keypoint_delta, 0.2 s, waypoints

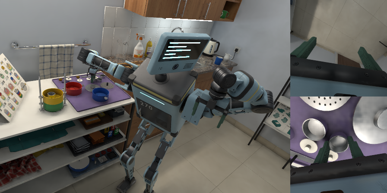R -295 893 1653, 0 100 0, -9 0 -100, 47. L 378 496 743, 0 100 0, 84 0 -54, 110. Base. Camera 921, 10 50 86, 98 -20 0

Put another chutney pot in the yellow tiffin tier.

R497462490498500490500500510 L501500500499501501499500501 B500500500
